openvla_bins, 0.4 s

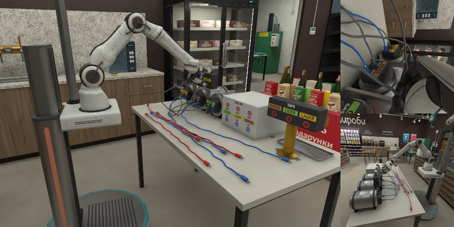R 239 -197 1660, 71 48 52, -44 -28 85, 0, tips 25 53 154, 27 75 156, 9 61 100, -14 58 89, -30 56 81. Base. Camera 1362, -1 -95 -32

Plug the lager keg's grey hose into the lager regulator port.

136 126 131 128 128 128 1 128 128 128 128 129 129 128 128 128 128 128 128 128 128 128 128 128 128
